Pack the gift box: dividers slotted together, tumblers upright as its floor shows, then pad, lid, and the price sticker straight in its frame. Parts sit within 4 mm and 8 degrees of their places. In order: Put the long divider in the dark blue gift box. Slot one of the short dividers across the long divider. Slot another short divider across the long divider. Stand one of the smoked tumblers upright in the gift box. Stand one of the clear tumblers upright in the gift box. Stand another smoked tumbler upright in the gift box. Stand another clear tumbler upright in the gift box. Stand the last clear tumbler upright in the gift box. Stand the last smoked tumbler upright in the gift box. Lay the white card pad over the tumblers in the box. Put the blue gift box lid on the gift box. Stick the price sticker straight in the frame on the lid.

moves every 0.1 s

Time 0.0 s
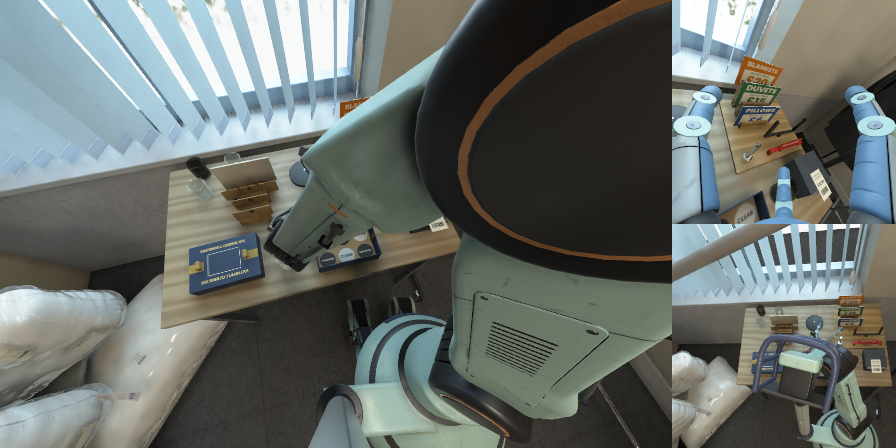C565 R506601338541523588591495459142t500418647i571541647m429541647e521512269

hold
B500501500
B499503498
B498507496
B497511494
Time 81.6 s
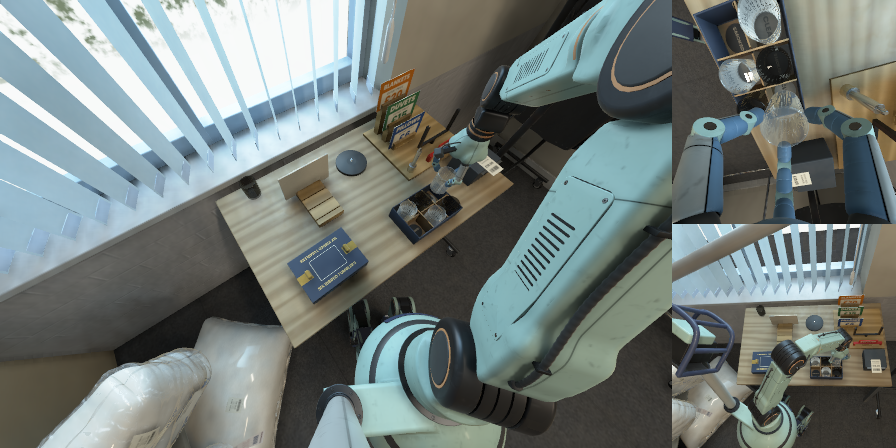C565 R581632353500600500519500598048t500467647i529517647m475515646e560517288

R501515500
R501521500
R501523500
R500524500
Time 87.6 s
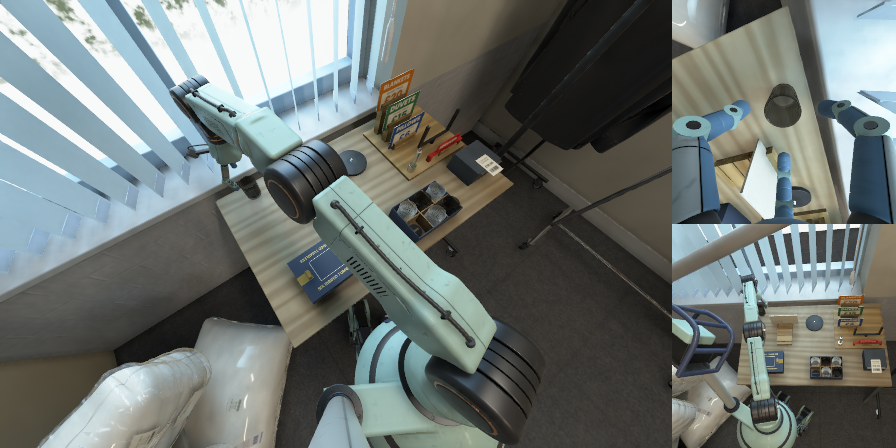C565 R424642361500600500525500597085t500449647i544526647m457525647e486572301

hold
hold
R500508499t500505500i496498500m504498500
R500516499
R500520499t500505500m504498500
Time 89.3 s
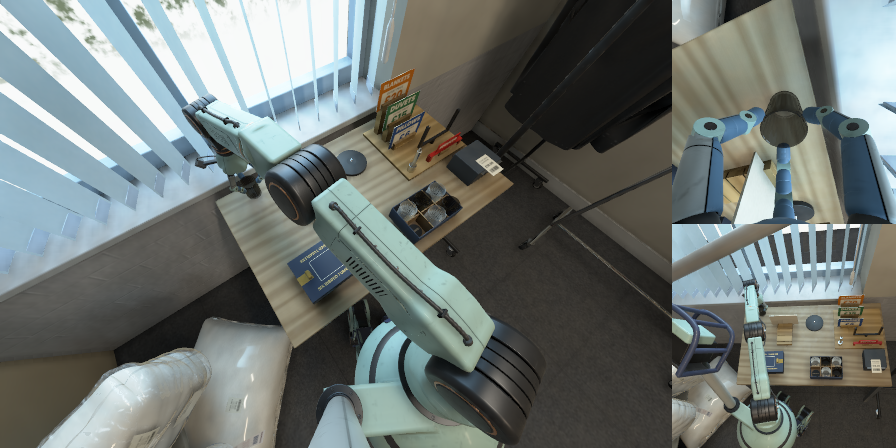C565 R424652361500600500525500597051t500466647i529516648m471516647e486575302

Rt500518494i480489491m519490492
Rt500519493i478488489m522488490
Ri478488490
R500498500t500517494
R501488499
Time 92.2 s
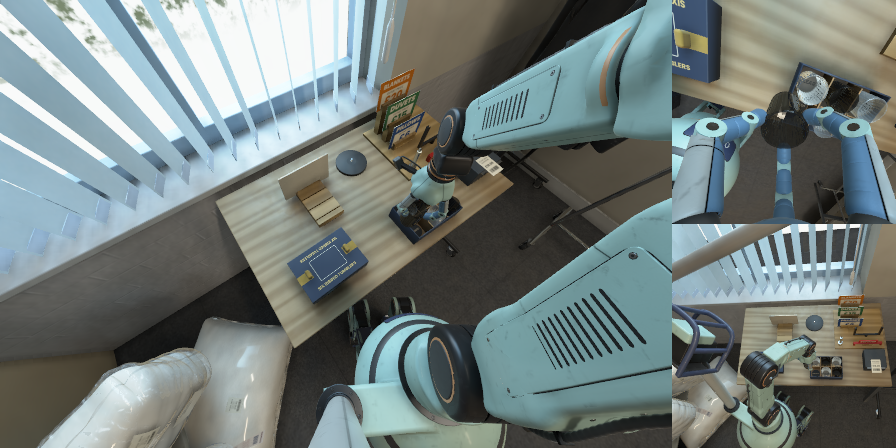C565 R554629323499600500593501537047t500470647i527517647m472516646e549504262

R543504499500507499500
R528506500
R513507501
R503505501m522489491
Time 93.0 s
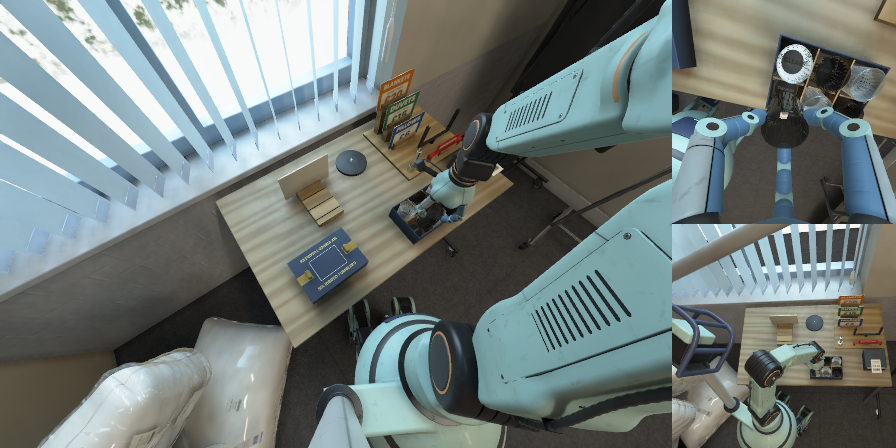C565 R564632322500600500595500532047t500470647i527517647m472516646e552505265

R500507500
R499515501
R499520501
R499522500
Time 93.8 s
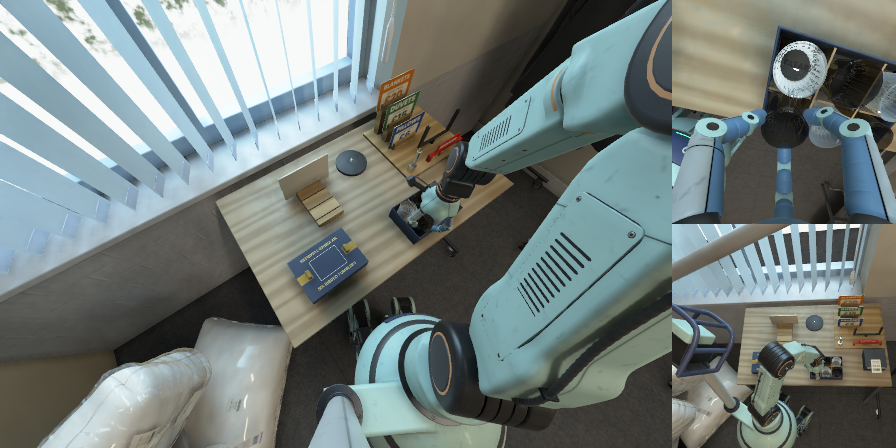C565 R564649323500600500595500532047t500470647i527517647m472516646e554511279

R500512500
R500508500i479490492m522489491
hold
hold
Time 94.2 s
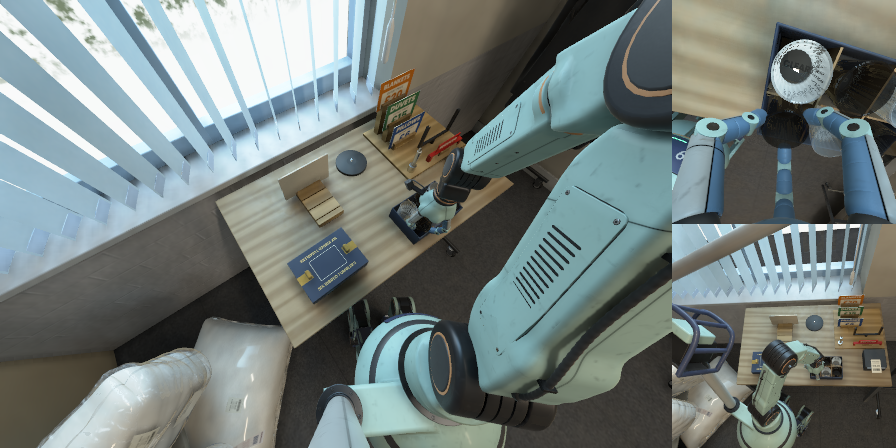C565 R564652323500600500595500532047t500470646i527517647m472517646e554513283

Ri478489491m522489491
R500500500
Rt500513496i483491494m517492494
Rt500504499i494497499m506497499
Rt500499500i501501500m499500500
Rt500497500i502502500m497501500
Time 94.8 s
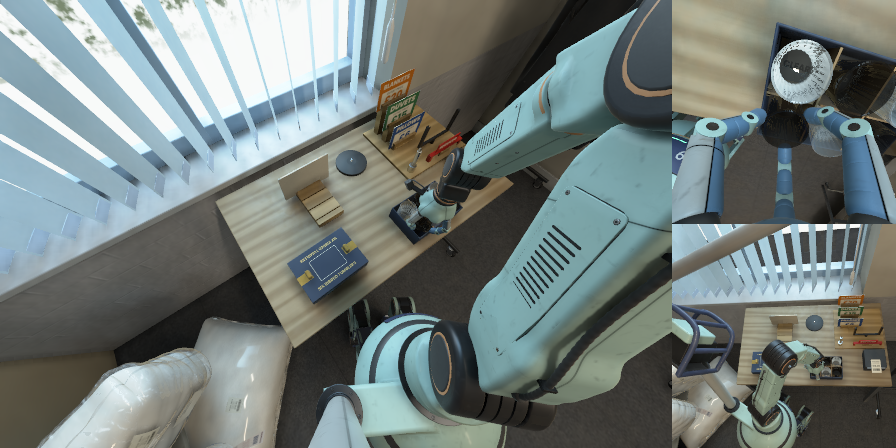C565 R564652323500600500595500532049t500469647i529518647m471517647e554513283

Rt500495500i504502500m496502500
Rt500482499i514508499m485508499
Rt500482500i515507499m486508500
Rt500487500i511505499m489506500
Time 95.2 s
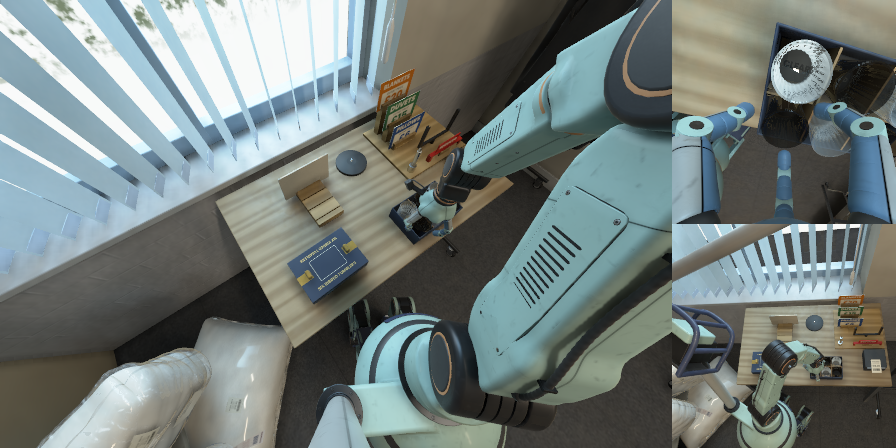C565 R564652323500600500595500532080t500452647i541524647m458524647e554513283

Rm496502500
hold
R500499500
R500492500
R500485500
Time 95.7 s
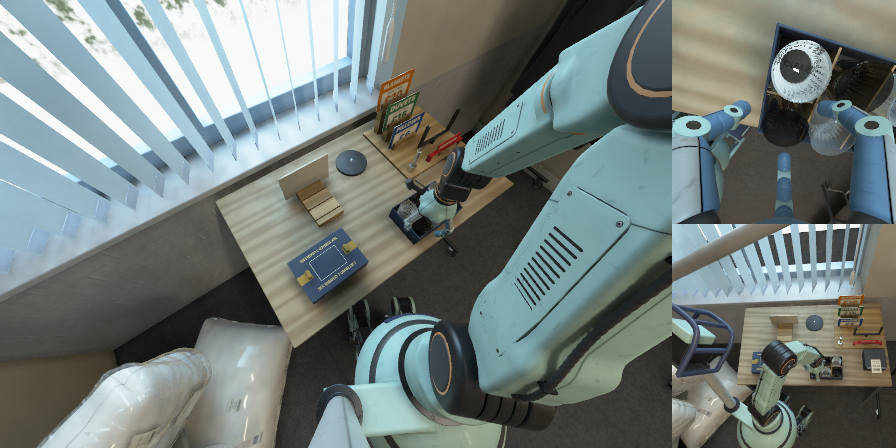C565 R564650323500600500595500532085t500450647i544525646m457525647e554512281

R500481500
R500481500
R500486500
R500492500
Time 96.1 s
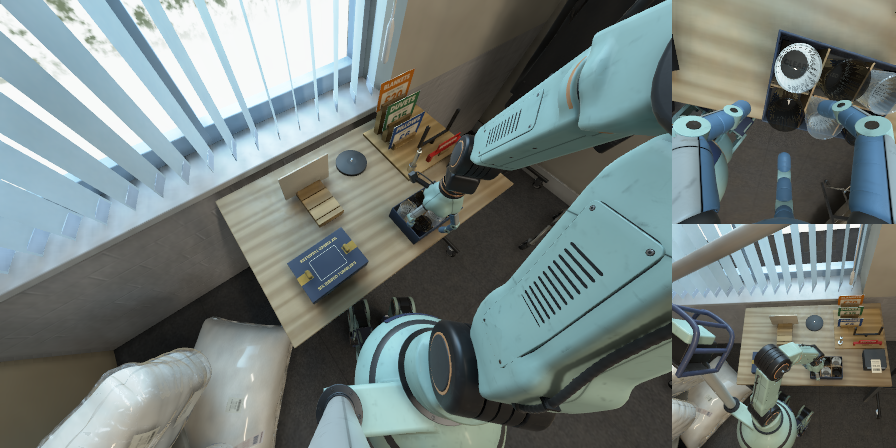C565 R564643323500600501595500532085t500450647i544525646m457525647e553509275

R500496501
hold
hold
hold
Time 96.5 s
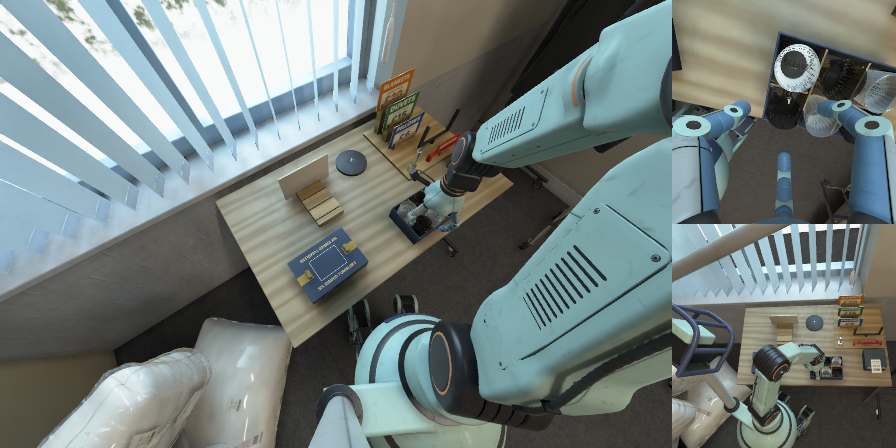C565 R564642323500600500595500532085t500450647i544525646m457525647e553508274

B496499495
B484498482
B470496467
B462495459
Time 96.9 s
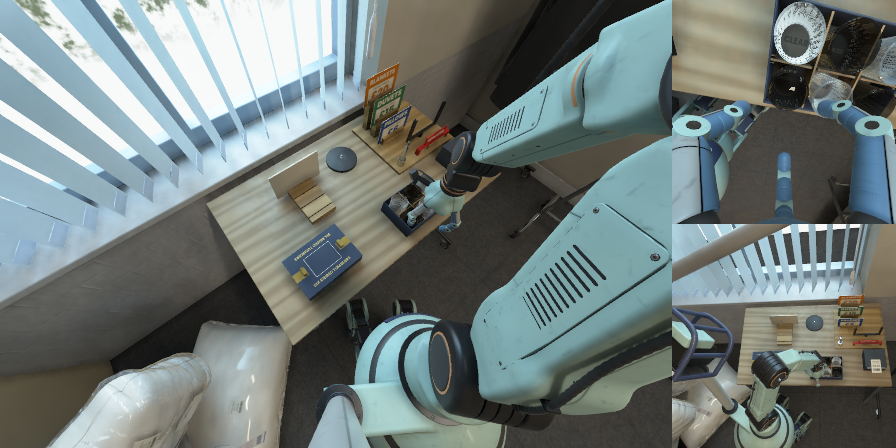C565 R564642323500600500595500532085t500450647i544525646m457525647e552509276

B465496464
B478498477
hold
hold
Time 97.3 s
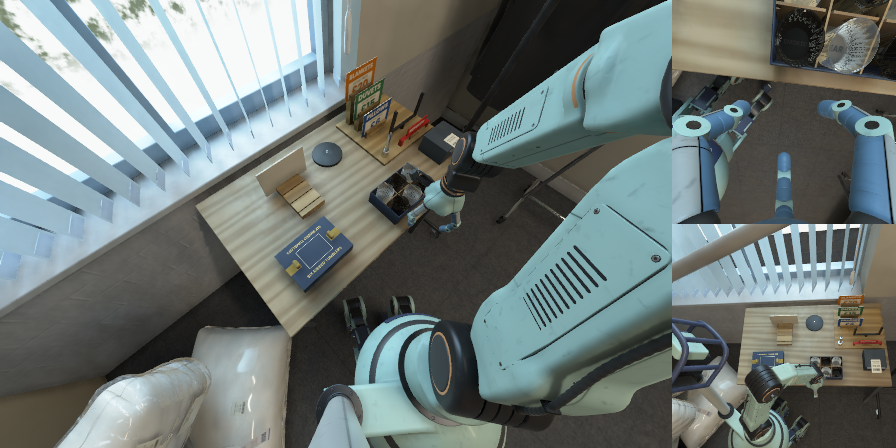C565 R564642323500600501595500532085t500450647i544525646m457525647e553508274

hold
hold
hold
hold
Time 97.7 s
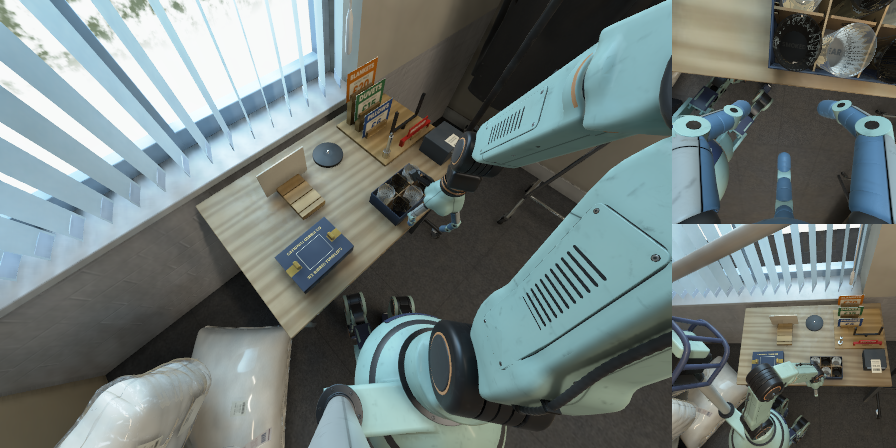C565 R564642323500600500595500532085t500450647i544525646m457525647e553509274

hold
R499488501t500512500i489494500m510494500
R496475501501498500500
R488468504503494501500t500512500i490494500m510494500
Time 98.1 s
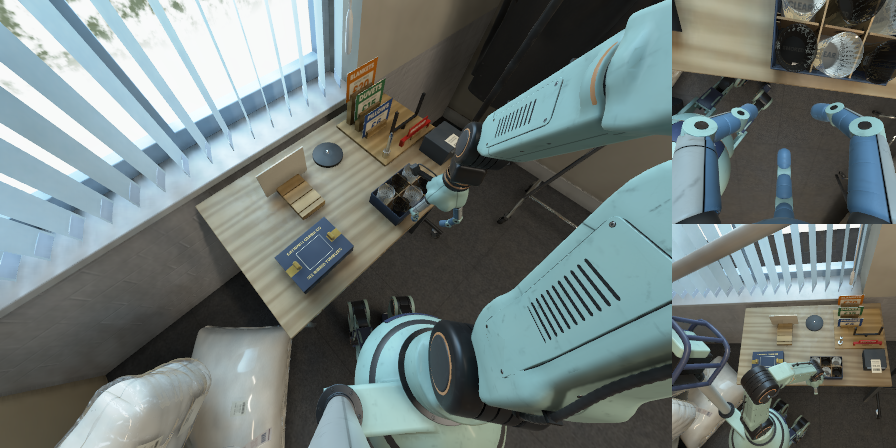C565 R563636323500600501594500533069t500458647i537521647m463522647e552507269

R479467509505489502500t500513500i490494500m511494500
R466474515508482502500t500513500i490494500m511494500
R455484520511476502500t500513500i490494500m511494500
R449492523513474502500t500506500i490494500m510494500
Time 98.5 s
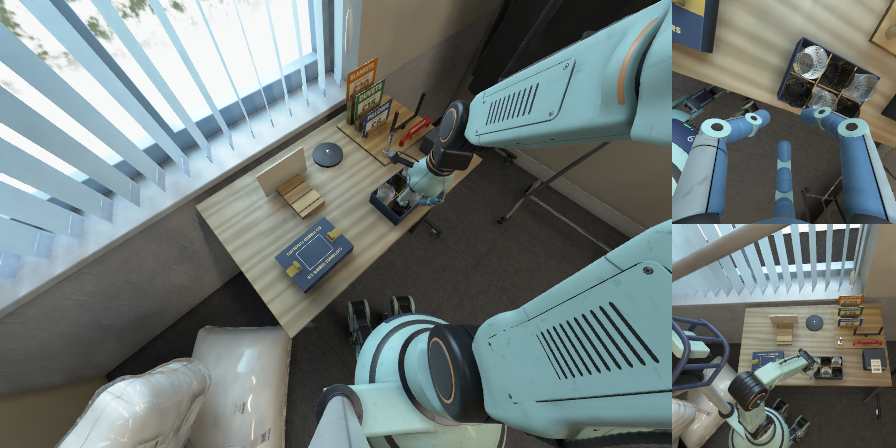C565 R546625331495599515580495560039t500475647i525514647m476514647e549504259

R447497523513473501500t500505500i496498500m505497500
R446499523512472498500i496498500m504498500
R445500524510472497500t500505498i496498498m504497498
R444501525508473496500t500501500i498499500m501499500
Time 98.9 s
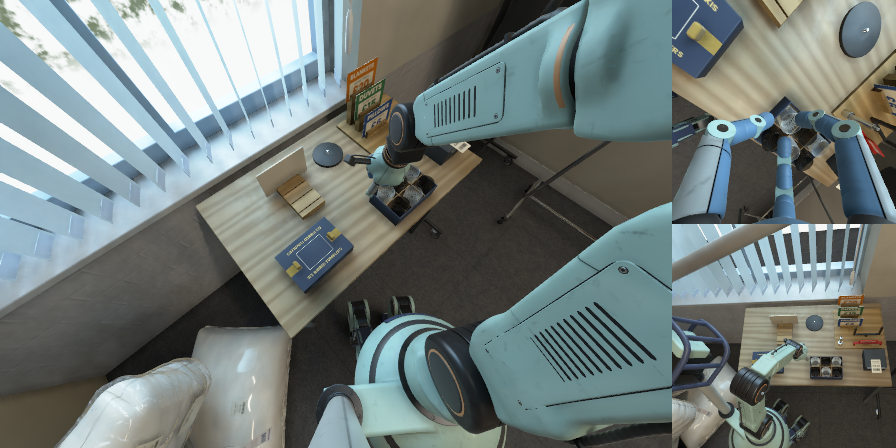C565 R525624340491596526553483583029t500478647i520512646m481511647e547505263

R444501525507473495500
R445502524505473494500
R444503525502472492500
R444504526500472491500
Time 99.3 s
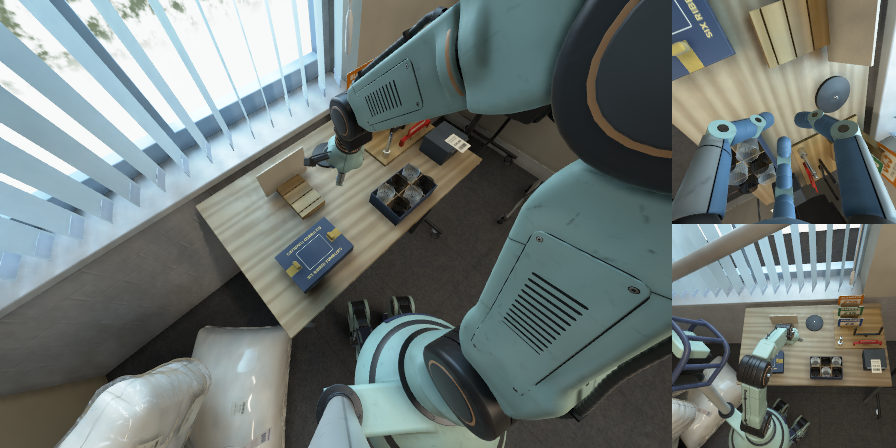C565 R498624352490596528508473596028t500478647i519511647m481511647e538509274

R444504526498472492500
R445504525496473492500
R444504525494472492500
R443505526491472492500
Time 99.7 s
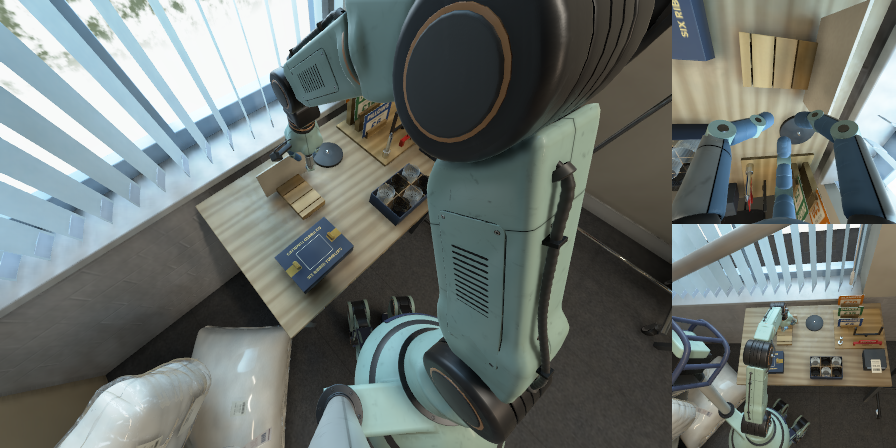C565 R476626362493598518470480593028t500478647i519511647m481511647e524521289

R446506526490473492500
R452506523490476494500
R461505519492480497500
R475505512495487499500
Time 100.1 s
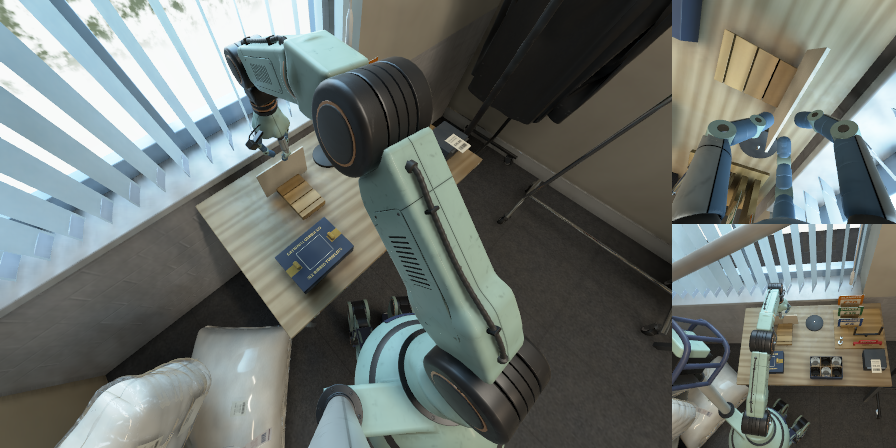C565 R455629371500600501435499576028t500478647i519511647m481511647e507544303

R489506506498494500500
hold
hold
hold
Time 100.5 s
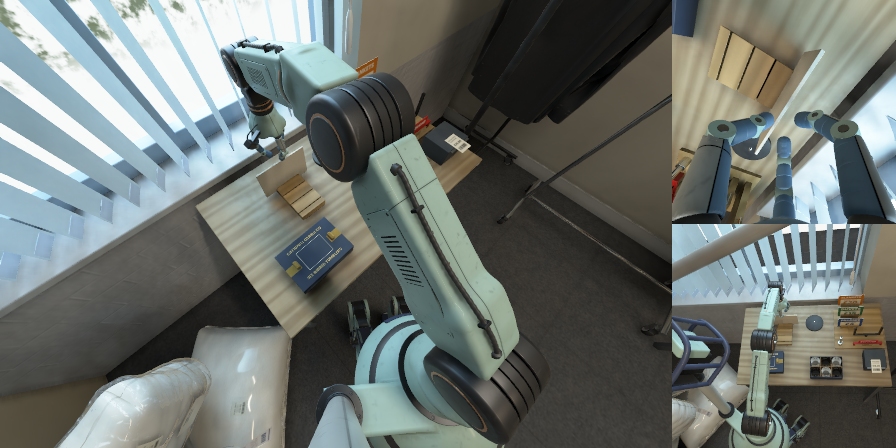C565 R453630372500600500433500574028t500478647i519511647m481511647e505549305

R500500500
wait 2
R501508500500500499500t500506500i496497500m505497500
R501517500
R500521500t500506500i496497500m505497500
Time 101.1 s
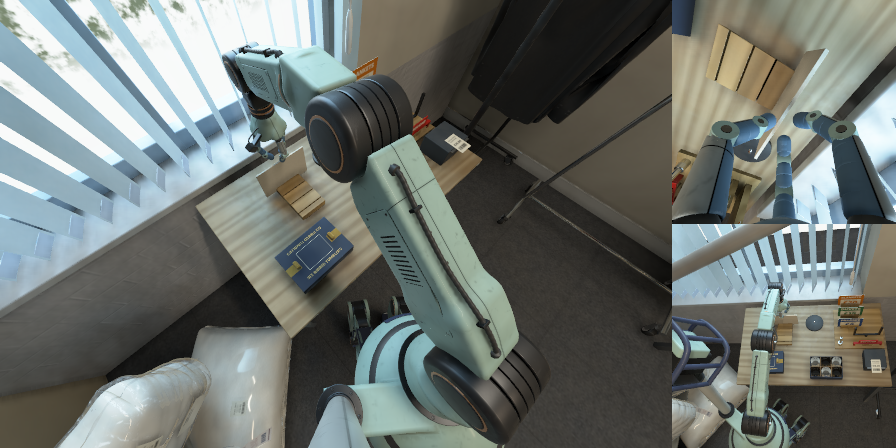C565 R453634372500600500433500574021t500482647i517510647m484509647e504551305

R501520500t500506500i495498500m505497500
R501515499t500506500i495498500m505497500
R500509500t500506500i495498500m505497500
Rt500506500i495497500m506497500
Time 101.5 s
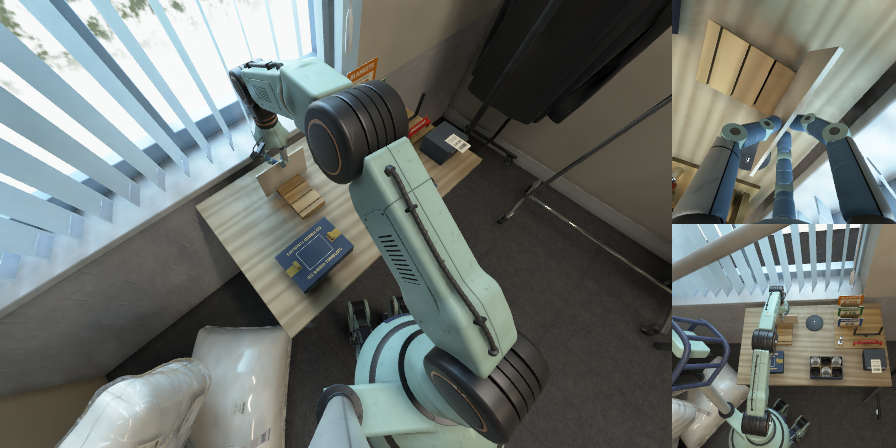C565 R453640372501600500433500574010t500488647i512507647m489507647e504553306

R500502500t500501499i495497500m500499499
Ri495496500
Ri494495499
Rt500503499i498497498m502498499
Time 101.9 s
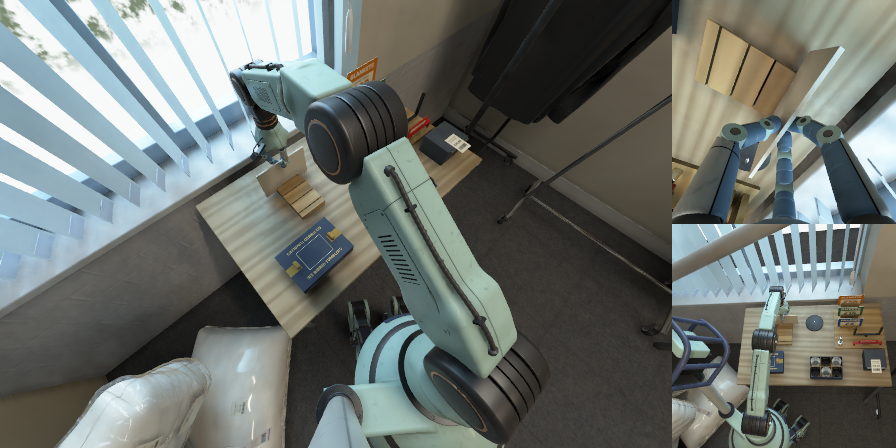C565 R453640372500600500433500574007t500488647i508506648m489507647e504553306

Rt500507497i494495495m507496497
Rt500510496i492494494m510494495
hold
hold
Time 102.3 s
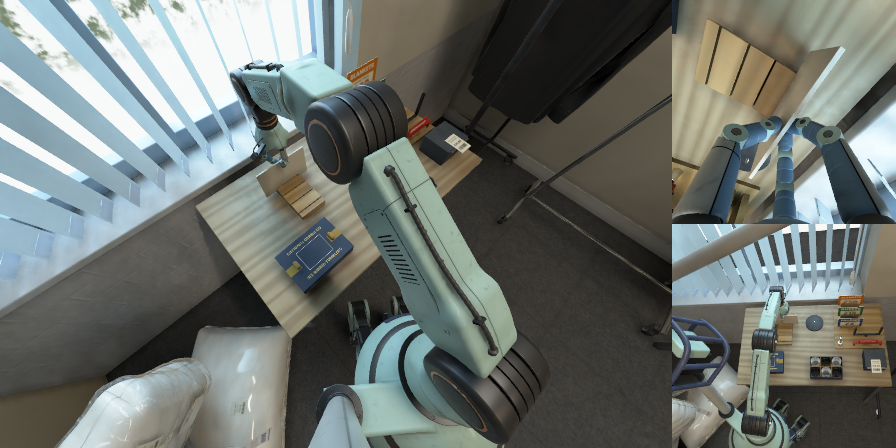C565 R453641372500600500433500574003t500489647i506506646m493506646e504553306

R500488500t500508496
R501476500m506495497
R507468498504500500500i494494496m505495497
R516467496508499500500t500507497
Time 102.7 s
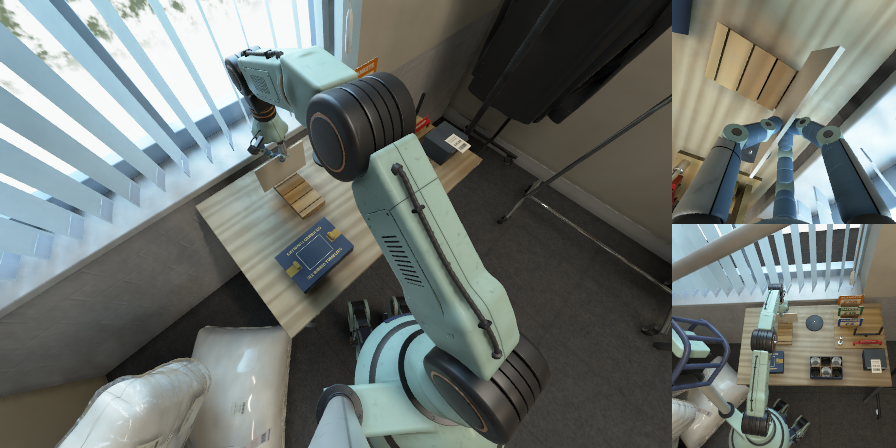C565 R455632372500600502433498574003t500489647i506506646m493506646e506547304

R532475491513497498500
R548486487517495496500
R557493484518493496500
R559496484517492498500
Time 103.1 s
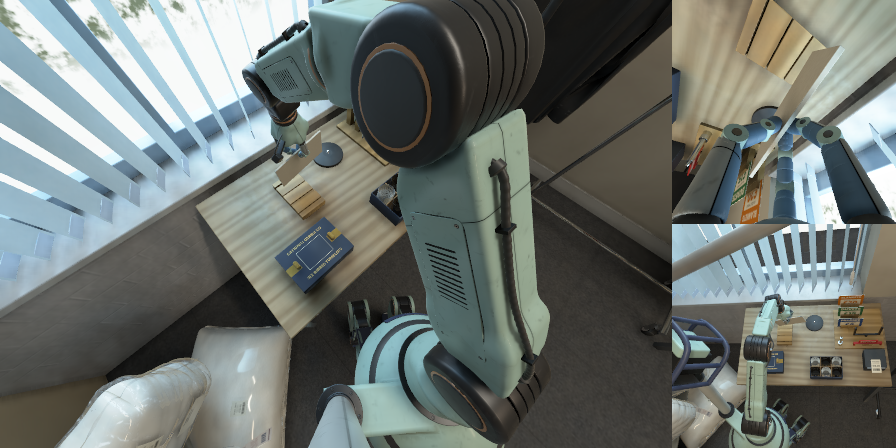C565 R473624368503597526428484567003t500489647i506506646m493506646e519525291

R558498484515492501500
R559500484514492504500
R560500484512493506500
R559500484511494507500
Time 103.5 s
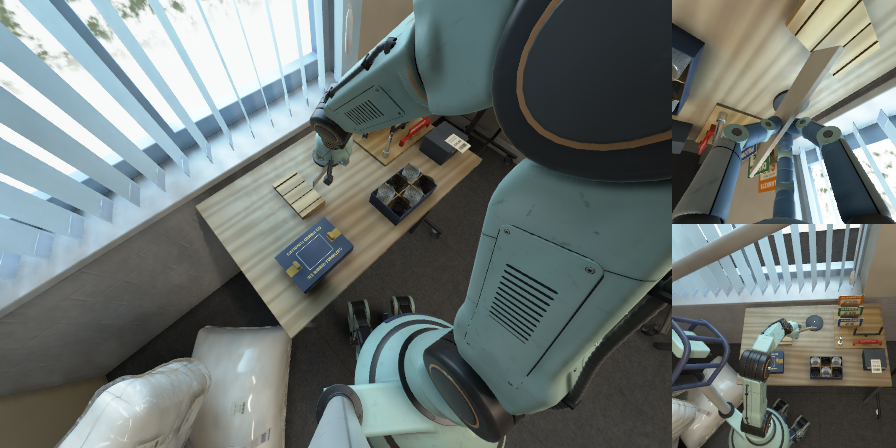C565 R499623362493588546422466553003t500489647i506506646m493506646e536511277

R558501484509496509500
R558502485507497510500
R559502486506499511500
R559502486504501513500
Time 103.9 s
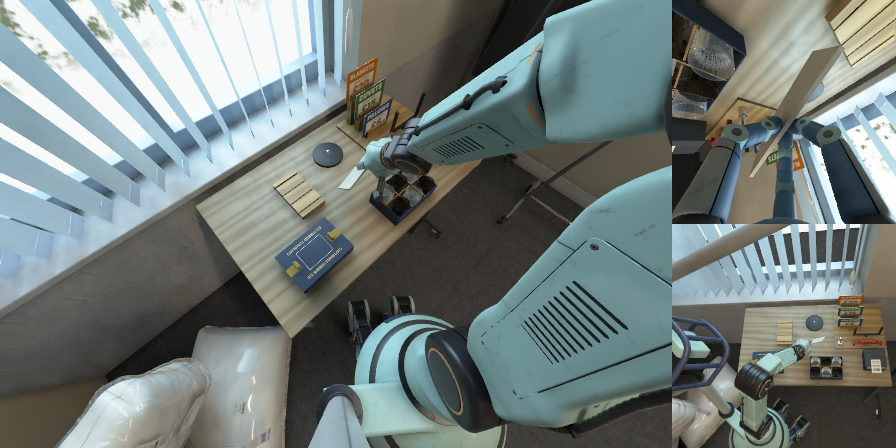C565 R524624355478580556426449544003t500489647i506506646m493506646e547506267

R557503486502502514500
R557504487501503515500
R558504487500504516500
R556504488499503517500
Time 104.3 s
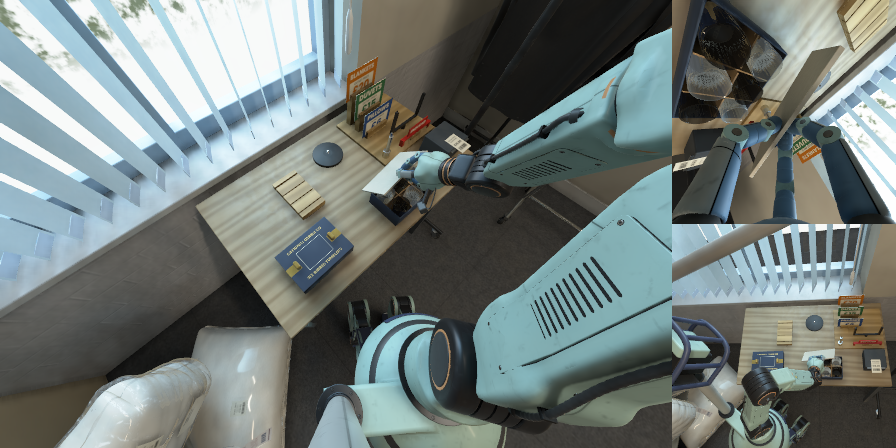C565 R546625350465573559439434545003t500489647i506506646m493506646e555507270

R547508490498502517500
R536512492498502514500
R519512496499501508500
R506510499
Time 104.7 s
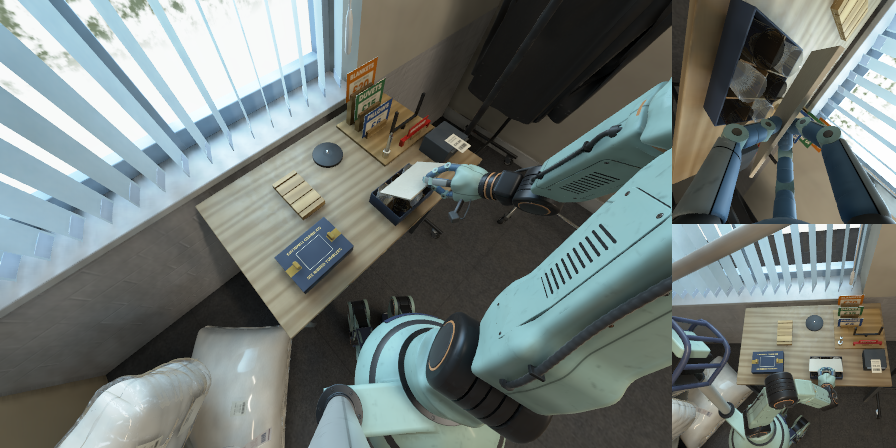C565 R565629345450564558458423548003t500489647i506506646m493506646e567513279

R501506501
hold
R500500500
hold
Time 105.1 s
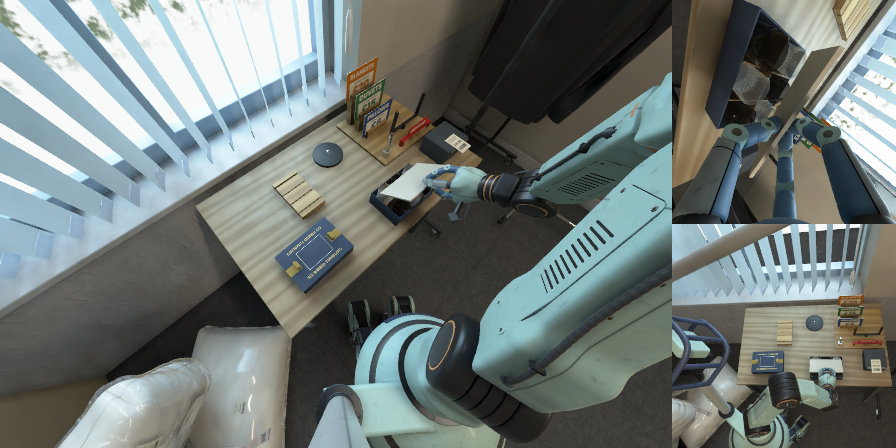C565 R565631345450564558458423548003t500489647i506506646m493506646e568514281

hold
hold
R501508502
R502516502
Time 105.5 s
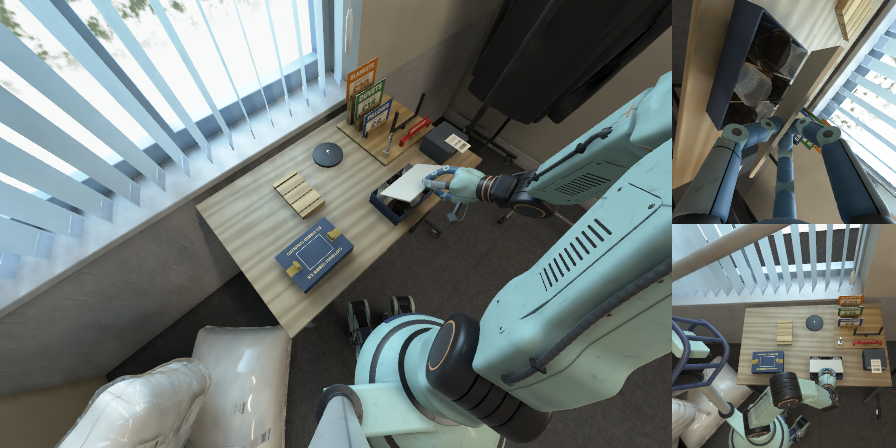C565 R565632346450564558457424548003t500489647i506506646m493506646e569514282

R505520499499500501500
R507522495
R506522493500500500500
R504521493i495494497
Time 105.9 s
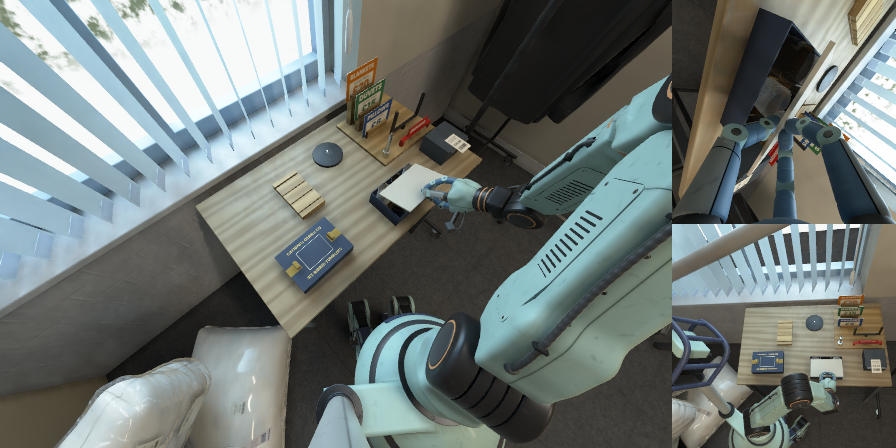C565 R568642344449564558458423548005t500487648i506506646m493506646e575520288

R503519496
R502518497
R501514498
R501510499
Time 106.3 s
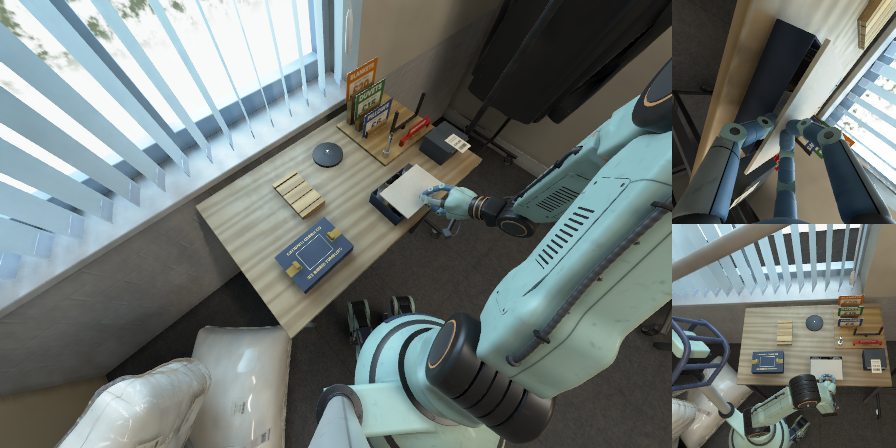C565 R569649343449564558458423548008t500484650i505508646m494508646e580526293

R501505500
hold
R500502500
hold
Ri495493496m504494497
Rt500506496i501497498m499497499
Rt500494497i512503500m488503500
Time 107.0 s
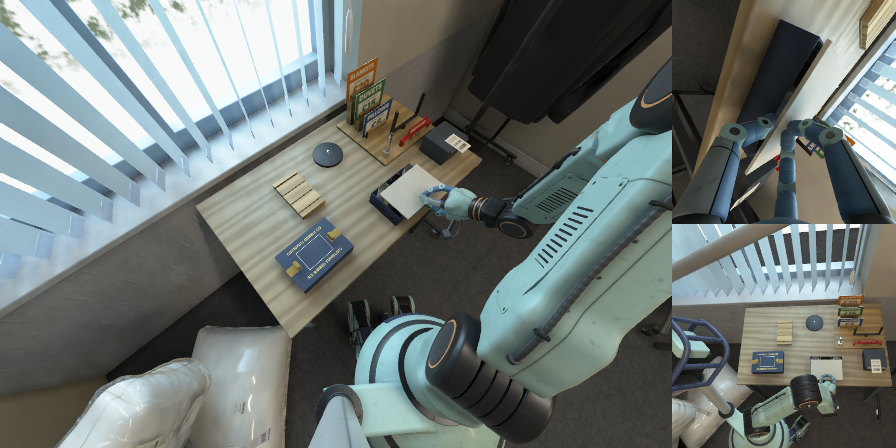C565 R569650343449563558458423548010t500484649i506510646m494510645e581527294

Rt500486497i519507500m482507501
Rt500485498i520507501m480507501
Ri516505501m483505501
Rt500496500i507501500m493501500
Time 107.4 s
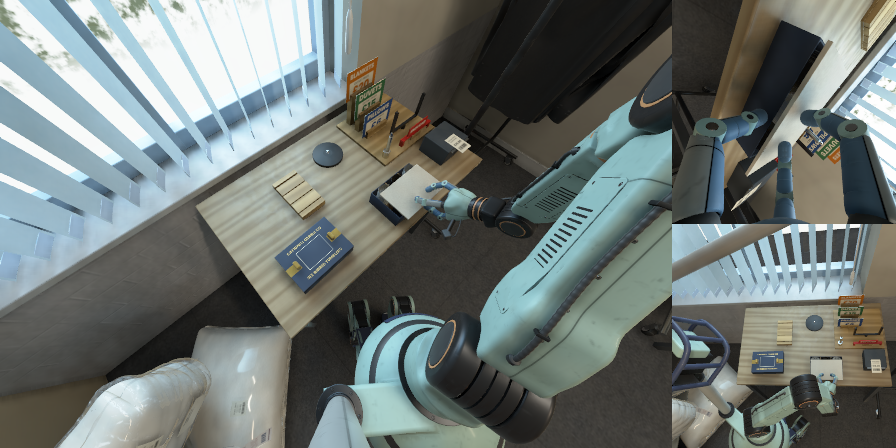C565 R569650342450564558458423549046t500469646i526516647m473516646e581526294

Ri502500500m498500500
R500500499
R504500494
R509499489499500499500m501500500
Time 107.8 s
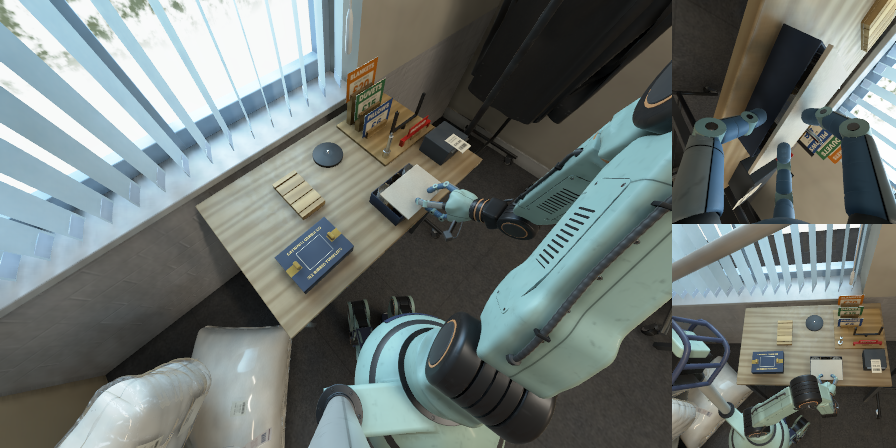C565 R570650341450565558458424549047t500469646i527516646m473516646e581526293

R512499487
R512499486499500499500
R512501486498500498500
R510504488497500498500
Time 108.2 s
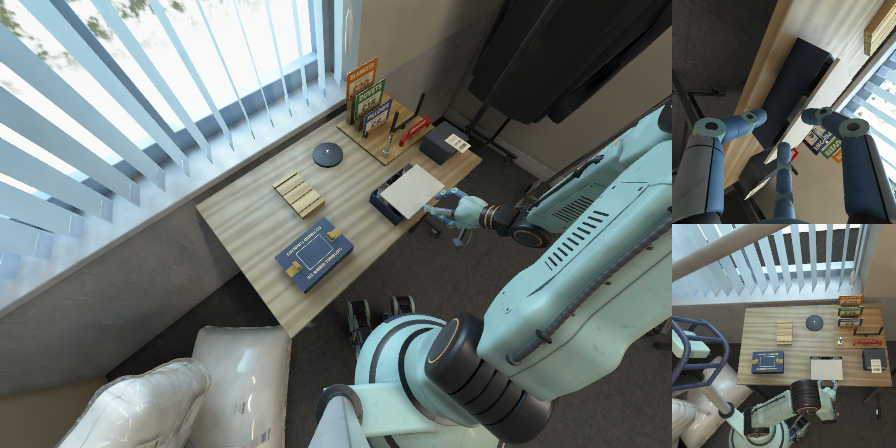C565 R575650335452567556456426551046t500469646i527516646m473516646e584525290

R506506492497500498500
R502506497498500498500
R501504499
R500502500
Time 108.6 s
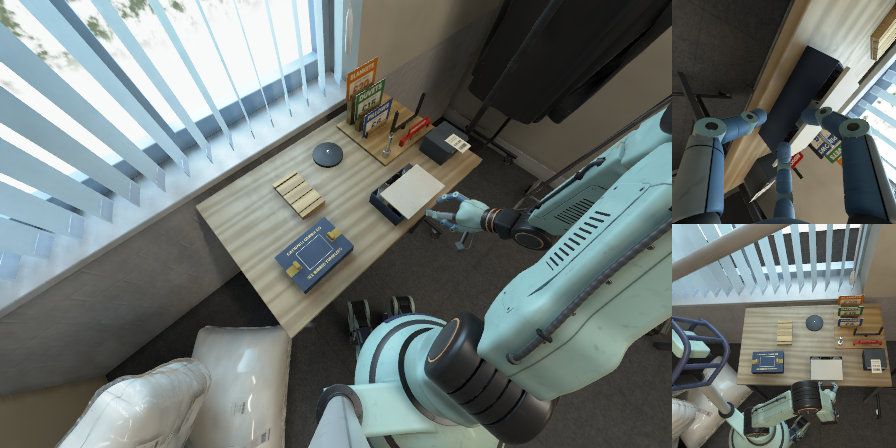C565 R577652333453570554454428553046t500469646i527516646m473516646e585525290

hold
hold
hold
R496501506
R491501511
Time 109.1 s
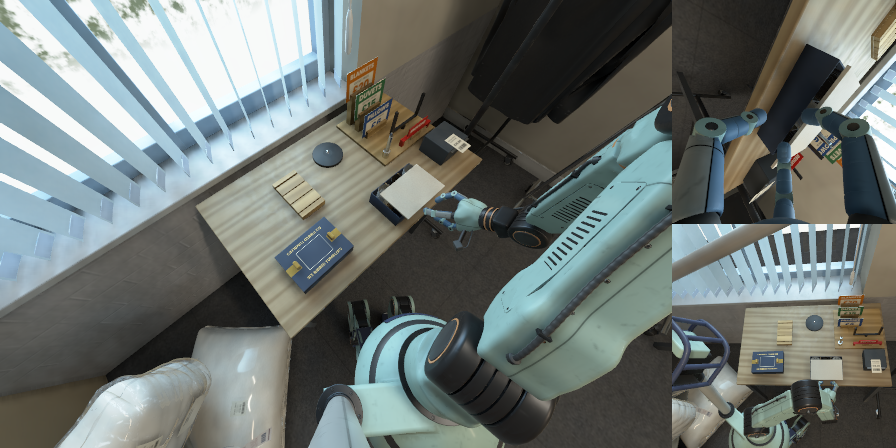C565 R575653335453570554454428553046t500469646i527516646m473516646e584526291

R489501512
R489500511
R490500509
R492500508
